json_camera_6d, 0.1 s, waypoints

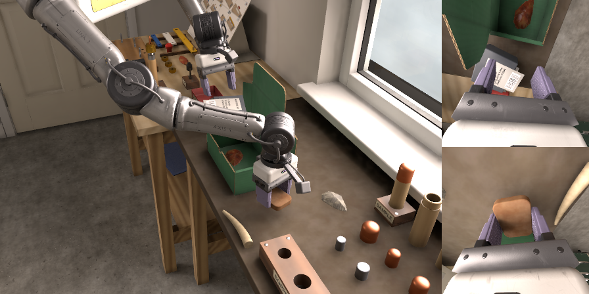R 125 112 1021, 1 82 57, -77 37 -52, 53. L -4 -169 1226, 18 92 34, -93 28 -25, 65. Base. Camera 738, -1 -82 -58
{"right": {"position": [0.125, 0.112, 1.021], "rotation": [0.638, 0.435, -0.635, -0.770, 0.375, -0.516], "gripper": 0.053}, "left": {"position": [-0.004, -0.169, 1.226], "rotation": [0.329, 0.269, -0.905, -0.926, 0.277, -0.255], "gripper": 0.065}, "base": [0.000, 0.000, 0.000]}

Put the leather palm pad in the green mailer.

{"right": {"position": [0.125, 0.074, 1.006], "rotation": [0.650, 0.431, -0.626, -0.760, 0.383, -0.525], "gripper": 0.045}, "left": {"position": [-0.005, -0.169, 1.225], "rotation": [0.329, 0.270, -0.905, -0.926, 0.278, -0.254], "gripper": 0.065}, "base": [0.000, 0.000, 0.001]}
